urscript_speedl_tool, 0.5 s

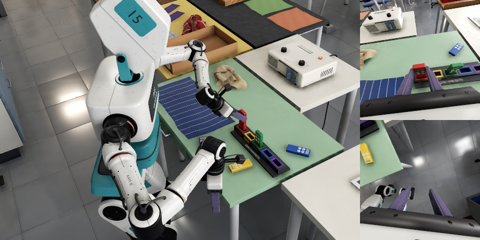R 28 1086 830, 0 100 0, -6 0 -100, 62. L 175 1139 1334, 61 72 31, 46 0 -89, 39. Base. Camera 1999, -6 65 76, 100 9 0

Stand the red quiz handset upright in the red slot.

speedl(in_tool([0.000, 0.000, 0.000, 0.00, 0.00, 0.00]), a=5) # right
rq_move(131) # right
speedl(in_tool([-0.013, 0.001, 0.015, 0.00, 0.00, 0.00]), a=5) # left
rq_move(195) # left
set_base([0.000, 0.000, 0.000])
